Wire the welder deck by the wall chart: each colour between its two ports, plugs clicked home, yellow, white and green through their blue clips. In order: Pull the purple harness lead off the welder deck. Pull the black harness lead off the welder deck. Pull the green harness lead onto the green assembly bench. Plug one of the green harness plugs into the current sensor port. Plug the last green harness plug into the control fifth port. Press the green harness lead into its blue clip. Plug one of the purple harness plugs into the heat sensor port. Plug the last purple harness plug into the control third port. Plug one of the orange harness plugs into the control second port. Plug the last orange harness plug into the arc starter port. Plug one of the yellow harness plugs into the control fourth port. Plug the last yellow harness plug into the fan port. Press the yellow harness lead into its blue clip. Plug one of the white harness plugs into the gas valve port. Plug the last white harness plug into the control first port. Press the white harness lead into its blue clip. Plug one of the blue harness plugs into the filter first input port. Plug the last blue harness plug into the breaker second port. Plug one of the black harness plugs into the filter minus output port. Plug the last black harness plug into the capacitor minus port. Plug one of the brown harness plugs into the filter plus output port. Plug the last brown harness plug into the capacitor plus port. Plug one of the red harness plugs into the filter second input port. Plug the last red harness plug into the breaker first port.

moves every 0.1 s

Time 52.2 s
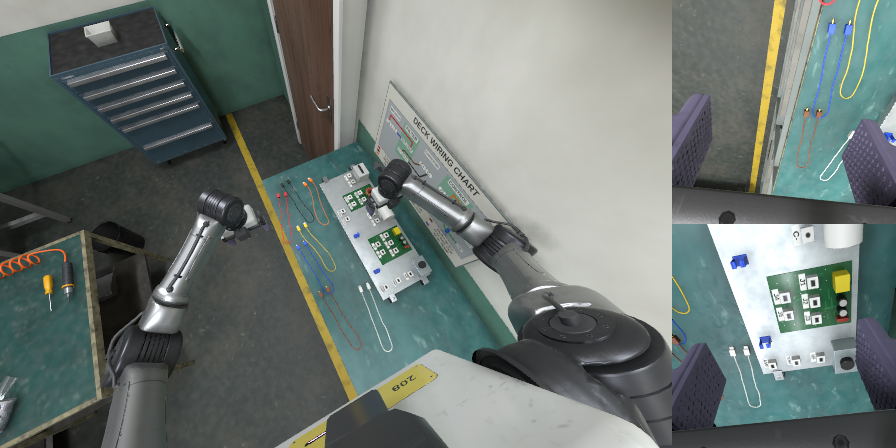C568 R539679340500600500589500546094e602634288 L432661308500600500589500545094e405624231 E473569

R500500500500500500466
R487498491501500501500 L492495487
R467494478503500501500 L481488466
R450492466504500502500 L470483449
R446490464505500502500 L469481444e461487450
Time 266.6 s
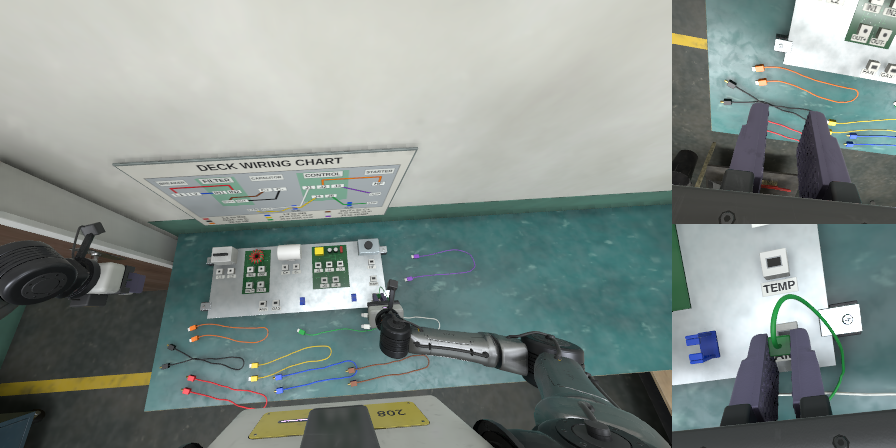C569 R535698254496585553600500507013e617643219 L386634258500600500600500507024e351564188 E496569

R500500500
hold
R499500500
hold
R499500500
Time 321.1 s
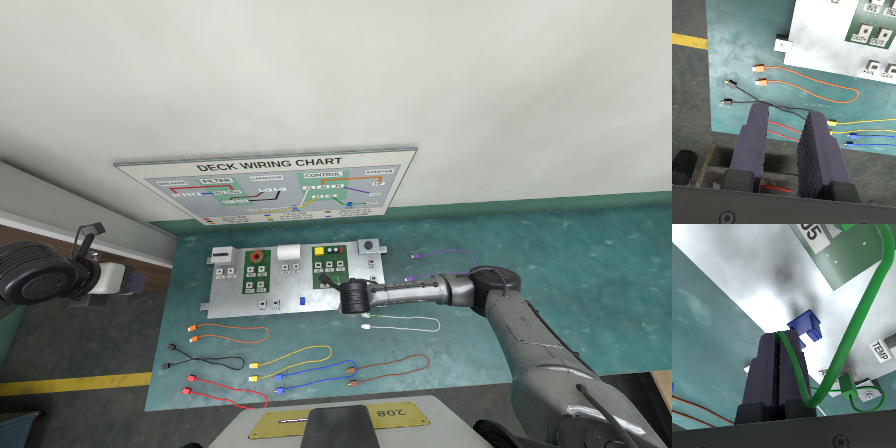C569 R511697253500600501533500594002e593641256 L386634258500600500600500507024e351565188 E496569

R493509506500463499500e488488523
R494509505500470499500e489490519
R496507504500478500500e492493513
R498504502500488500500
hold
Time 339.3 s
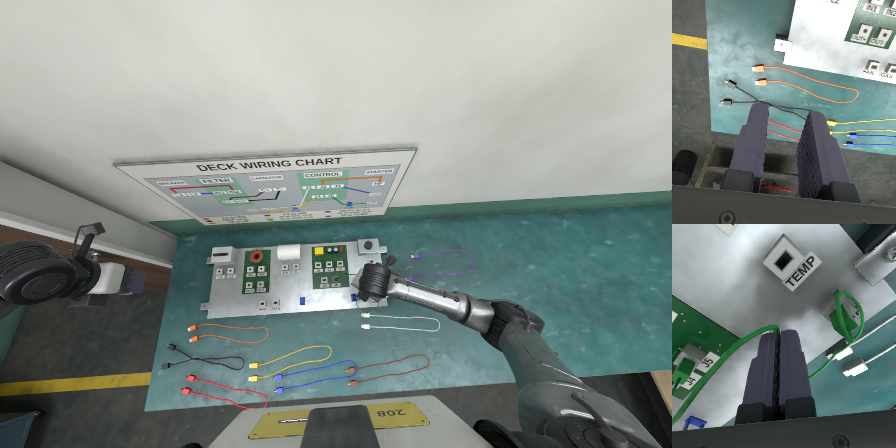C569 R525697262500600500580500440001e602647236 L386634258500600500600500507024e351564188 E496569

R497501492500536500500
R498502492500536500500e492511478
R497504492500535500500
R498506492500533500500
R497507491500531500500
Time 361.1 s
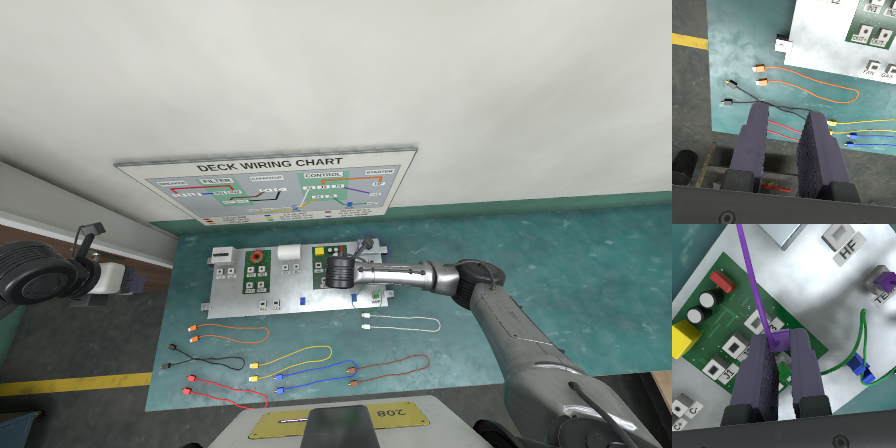C569 R510687279516595526584500446013e583641260 L386634258500600500600500507024e351565188 E496569

R488520502513468495500e496495509
R491519504511470497500e501493508
R492517505509472498500e504493507
R495514506507477499500e505493506
R497511505505483500500e505495505
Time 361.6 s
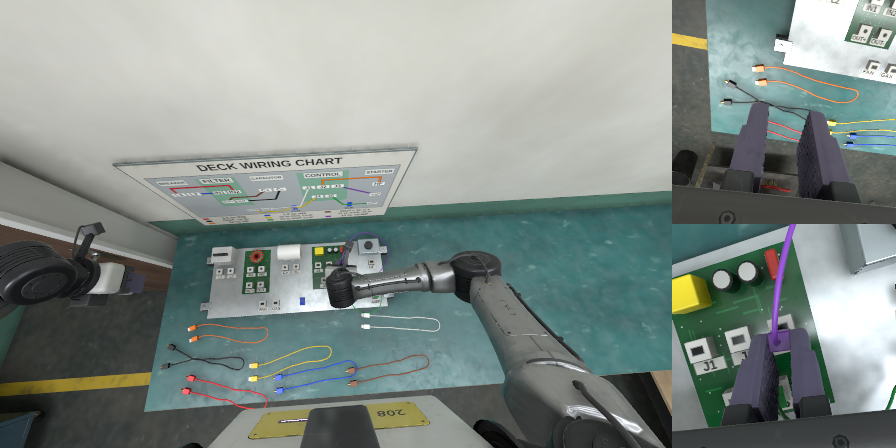C569 R505697281501586551600499499013e583638264 L386634258500600500600500507024e351565188 E496569

R498506504502491501500
hold
R500500500500500500500
hold
R500501499
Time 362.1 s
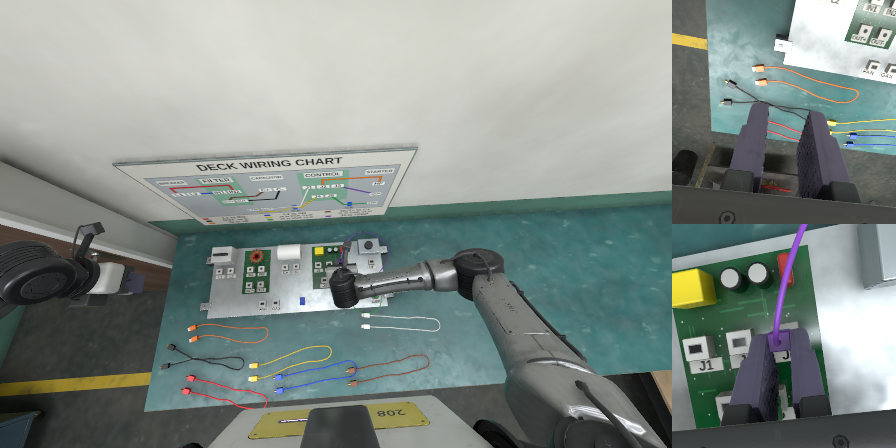C569 R504698282496585553600500507013e584637265 L386634258500600500600500507024e351564188 E496569

R500505499
R500510499
R500510500
R500508500
R500506501
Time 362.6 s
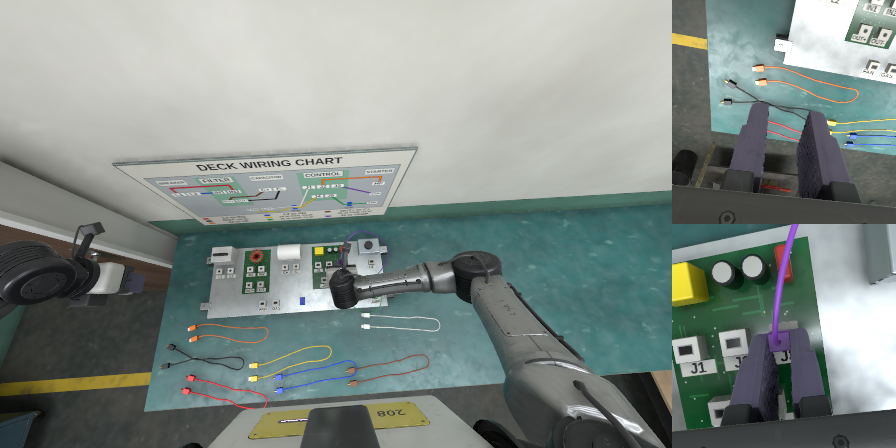C569 R504702282497585553600500507013e583638264 L386634258500600500600500507024e351564188 E496569

R500506500
R500505500
R500506500
hold
hold
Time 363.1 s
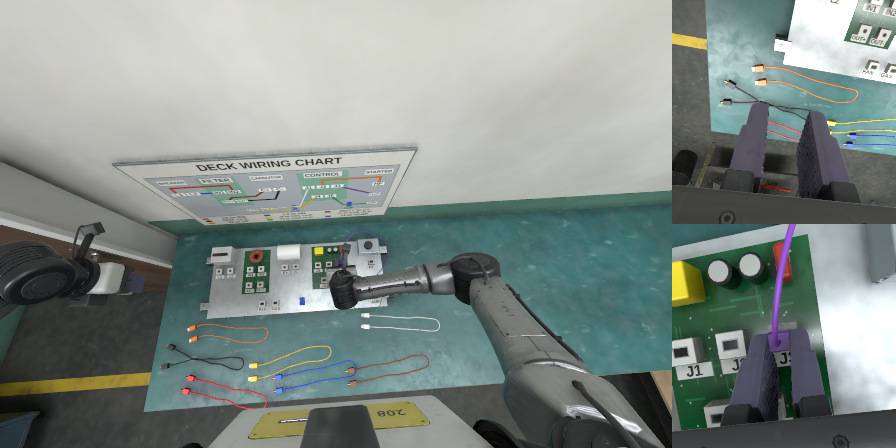C569 R504703282496584554600500507013e583639263 L386634258500600500600500507024e350564188 E496569

R500509500
R500513500
R500512500
hold
R500503499
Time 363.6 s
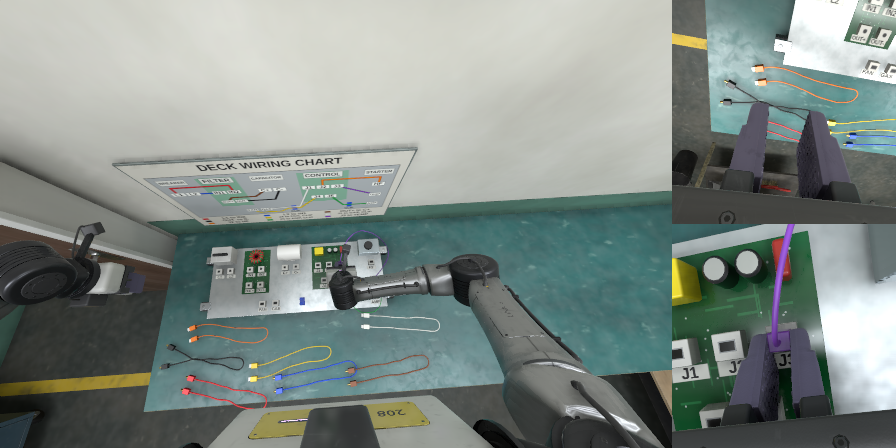C569 R504705282497584554600500507013e583639262 L386634258500600500600500507024e350564188 E496569

R500499499e501496503
R500498499
hold
R500498499
hold
R500498499500500500515
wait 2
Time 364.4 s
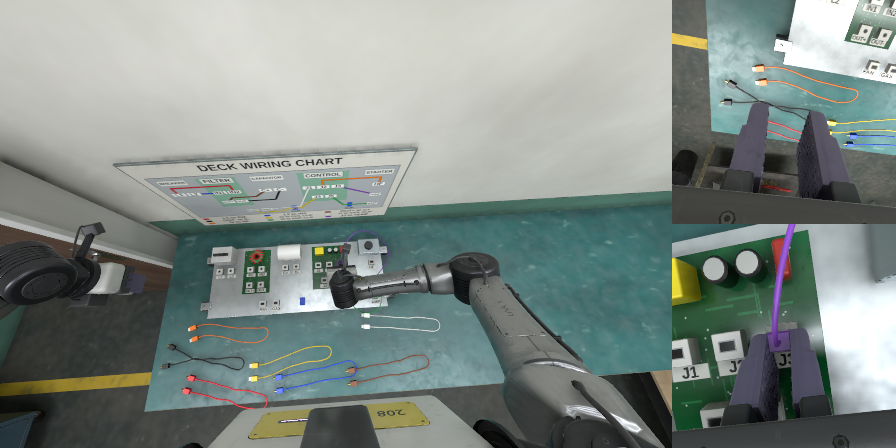C569 R504705282497585553600500507013e583639263 L386634258500600500600500507024e351565188 E496569

hold
hold
hold
R500499500
R500494496
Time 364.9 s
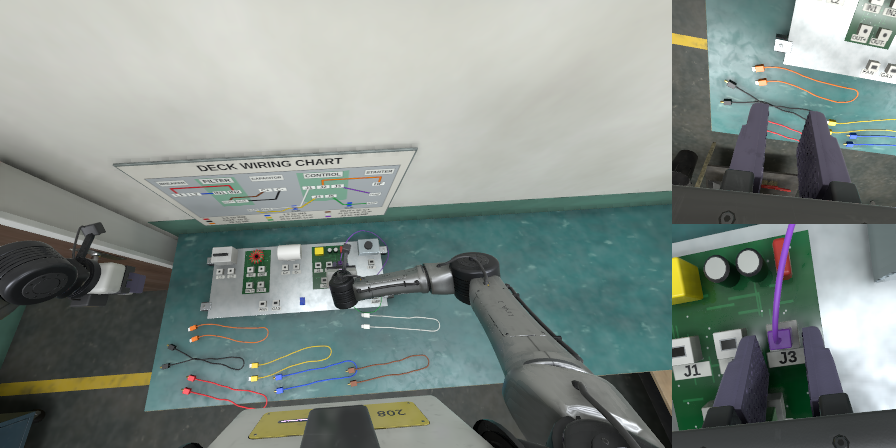C569 R504704282497585553600500507028e583639263 L386634258500600500600500507024e351565188 E496569

R500487492
R500478487499502500500
R498471484496504500500e501498503
R495464481492507500500e496498505
R491461480488511500500e489501504
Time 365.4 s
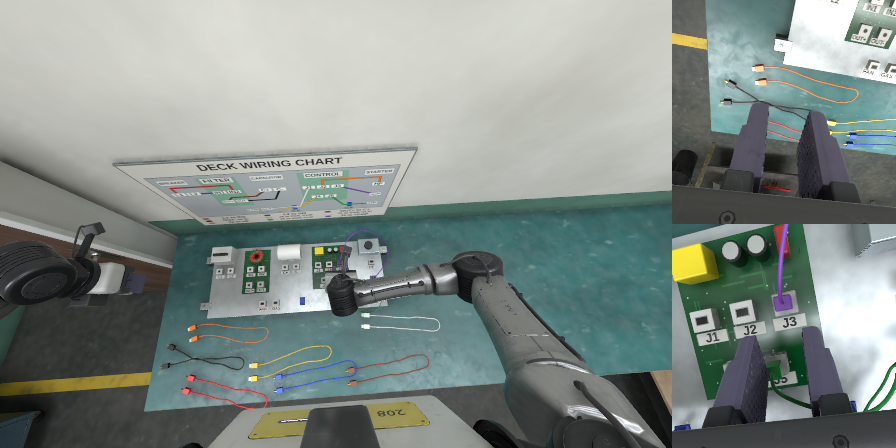C569 R504694276498587550600500503028e584638264 L386634258500600500600500507024e351565188 E496569

R486465479483517501500e482506499
R482474478479521503500e478511493
R480483478476523505500
R481490480476523506500
R481495481477523508500
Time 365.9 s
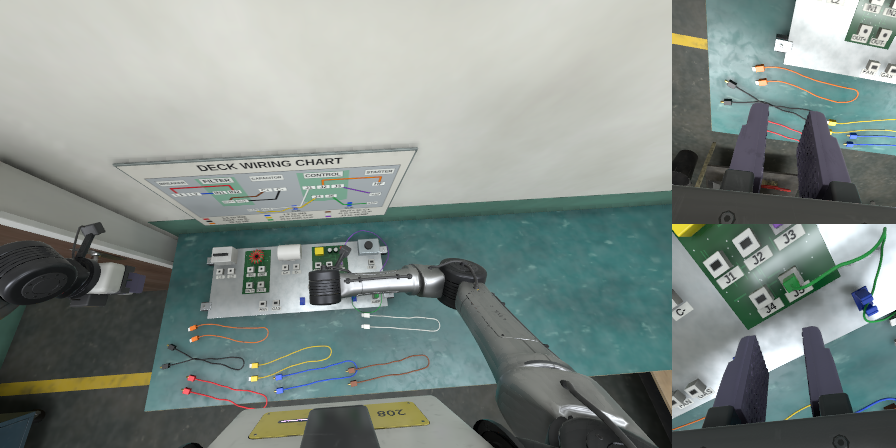C569 R496680265505599516595501470028e574644260 L386634258500600500600500507024e351565188 E496569

R481498481478523510500
R481499481480523513500
R481500480481523514500e500516473
R480500479482522516500
R479500479483522517500
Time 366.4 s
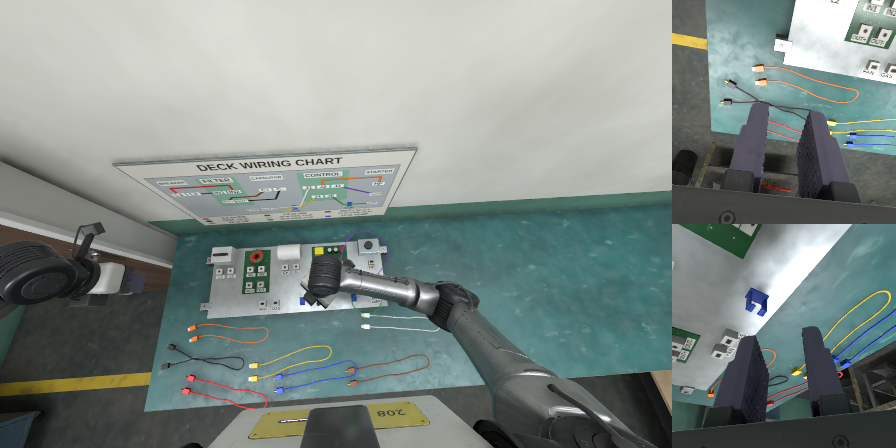C569 R485679254479595478573500431028e572652246 L386634258500600500600500507024e351565188 E496569

R479500477484523519500
R479500475486523520500
R479501474488523521500
R480502475490523521500
R483504478492521521500
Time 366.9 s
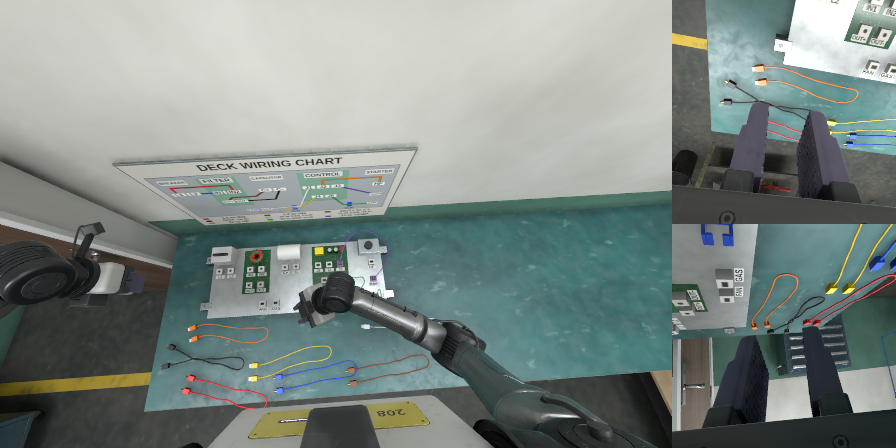C569 R474679241438574474538500408028e576660220 L386634258500600500600500507024e351564188 E496569

R487505483494520520500
R492506490497516517500
R496506494498512513500
R499504498500507507500
hold
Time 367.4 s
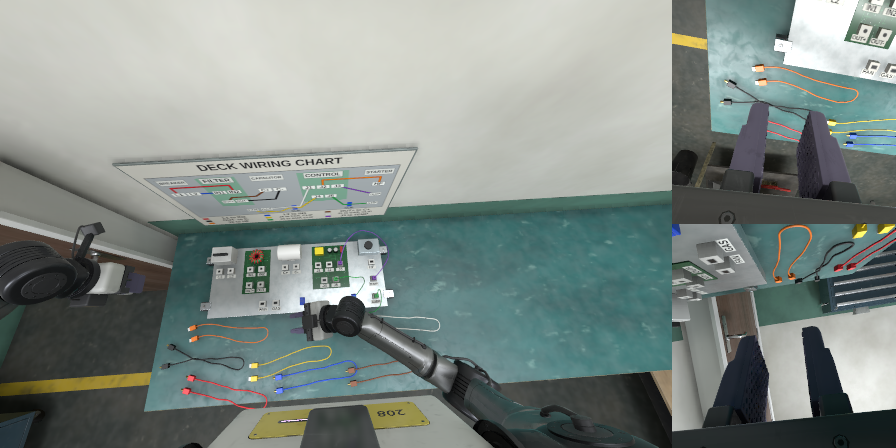C569 R470682236416553488514500401028e580661201 L386634258500600500600500507024e351564188 E496569

hold
hold
B500503500
B500511500
B500522500
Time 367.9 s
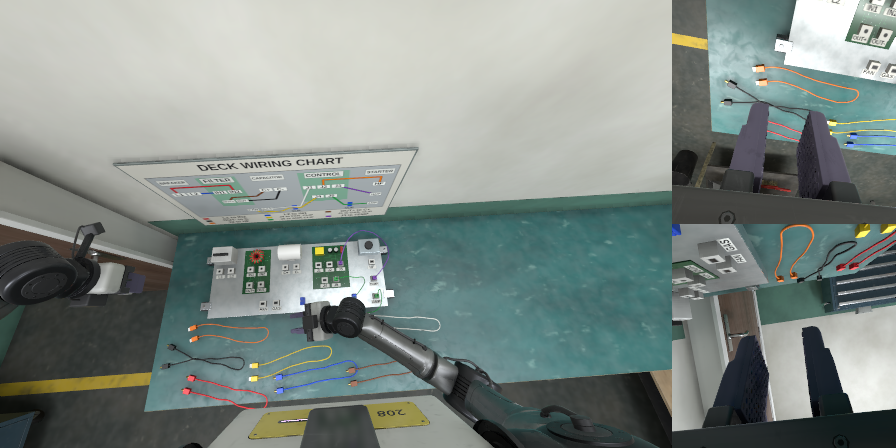C569 R470682236416553489513501401028e579661200 L386634258500600500600500507024e350564188 E496569

B500534500
B500544501
B500553501
B500560500
B500566500
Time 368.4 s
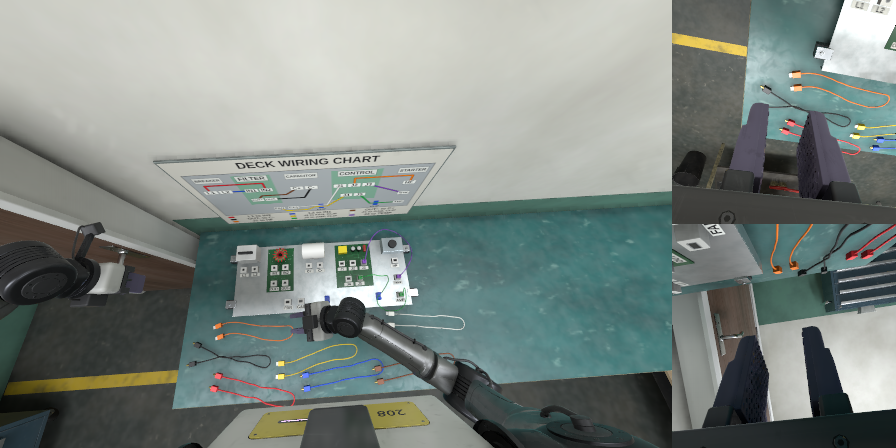C570 R469676241416553489513501401028e578655205 L385628263500600500600500507024e349559193 E496569

B500569501
B500570501
B500568500
B500565500
B500560501
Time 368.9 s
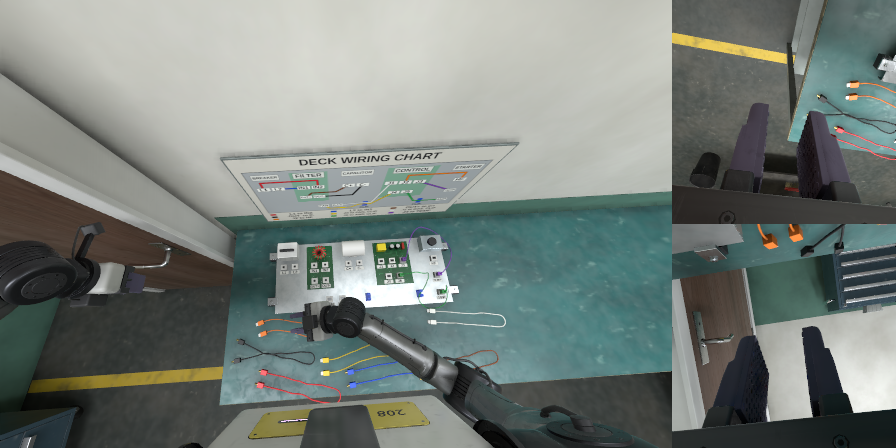C568 R465681245416553490513501401028e575660208 L381633267500600500600500506024e345563197 E496569

B500553501
B500544500
B500533500
B500522500
B500511500
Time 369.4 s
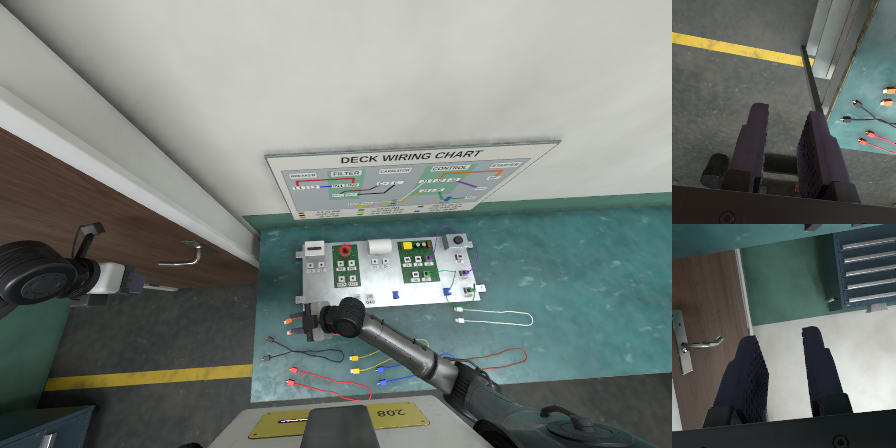C569 R471679240416553488514501401028e581657206 L387631261500600500600500508024e353561191 E496569

hold
hold
hold
hold
hold
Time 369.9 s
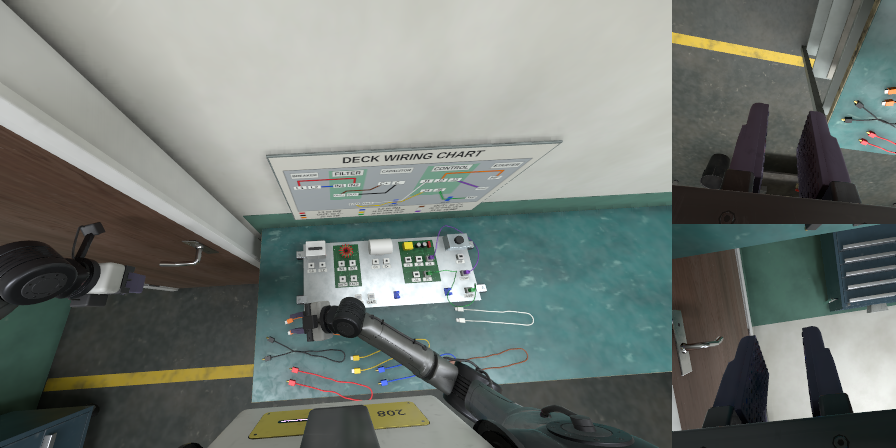C569 R472679240416553488514501401028e582657206 L388631261500600500600500508024e353561191 E496569

hold
R501508501
R502517501
R502528502
R501533502
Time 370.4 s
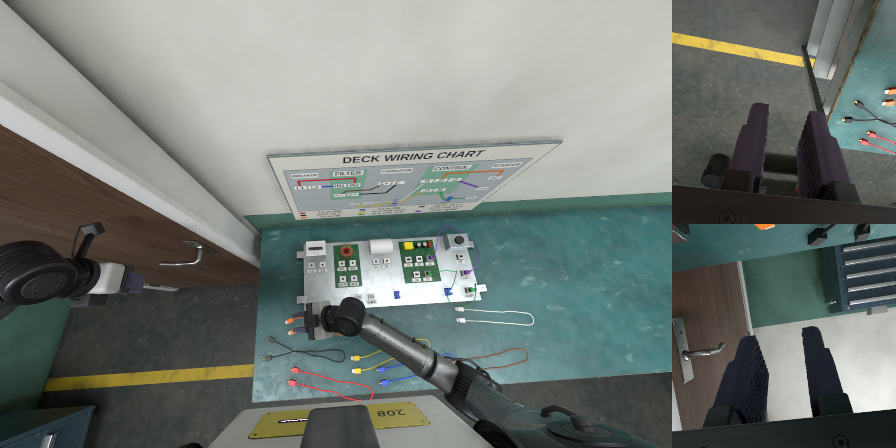C569 R473683241416553488515501401028e583657206 L388631261500600500600500508024e353561191 E496569

R499531502499499500500
R498523500
R498512500
hold
hold
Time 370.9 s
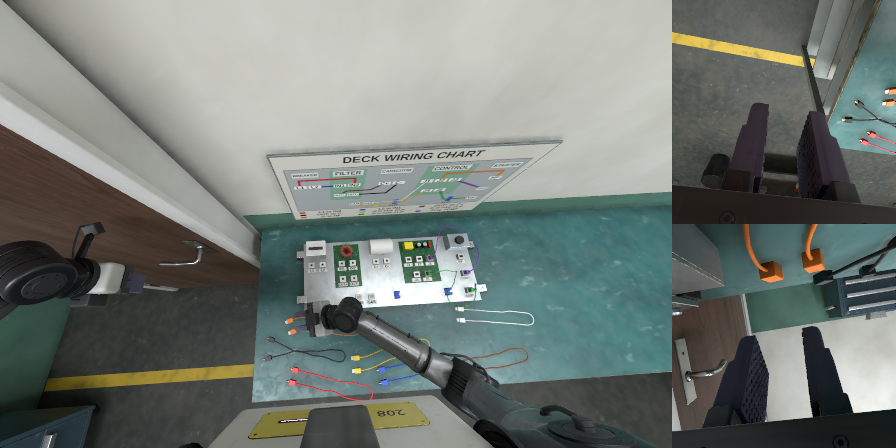C569 R472695241416553487515500401028e581658208 L388631261500600500600500508024e353561191 E496569

hold
hold
hold
R501500500
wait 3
R492505500501497497494
